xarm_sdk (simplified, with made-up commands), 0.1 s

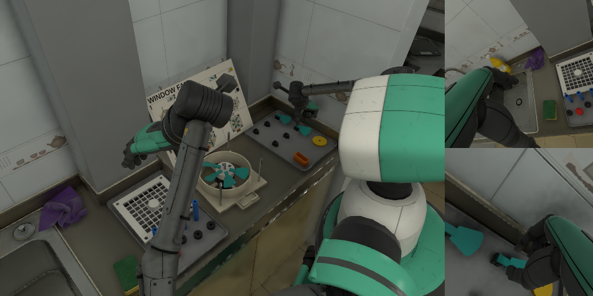R 366 -619 837, 0 0 -100, -29 -96 -1, 13, tips 15 27 125, 15 67 126, 6 44 74, -10 40 66, -21 39 60. L 423 172 1247, 0 0 -100, -100 0 0, 96, tips 15 12 123, 21 -106 124, 4 -106 125, -13 -107 122, -28 -104 102. Base. Camera 110 507 1719, 36 -64 -69, -87 -49 1
right.set_servo_cartesian([366.3, -619.0, 837.2, -179.7, -0.2, -17.1])
right.set_gripper_position(114)
right.move_thumb(15.3, 27.4, 124.7)
right.move_index(15.4, 66.8, 125.7)
right.move_middle(6.1, 43.8, 73.8)
right.move_ring(-9.8, 40.3, 66.1)
right.move_little(-21.0, 39.4, 59.8)
left.set_servo_cartesian([423.0, 172.1, 1247.3, -179.9, -0.1, -90.0])
left.set_gripper_position(850)
left.move_thumb(15.1, 12.0, 123.1)
left.move_index(21.1, -105.7, 124.2)
left.move_middle(4.0, -106.2, 125.3)
left.move_ring(-12.5, -106.9, 121.6)
left.move_little(-28.1, -104.4, 102.2)
base.move(0.0, 0.0, 0.0)

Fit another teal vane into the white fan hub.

right.set_servo_cartesian([374.7, -620.0, 820.4, -179.7, -0.1, -17.1])
right.set_gripper_position(115)
right.move_thumb(15.3, 27.5, 124.7)
right.move_index(15.2, 66.5, 125.7)
right.move_middle(6.0, 43.9, 74.1)
right.move_ring(-9.9, 39.9, 65.8)
right.move_little(-21.6, 39.4, 59.3)
left.set_servo_cartesian([423.6, 172.2, 1247.0, -180.0, -0.1, -90.0])
base.move(0.0, 0.1, 0.0)
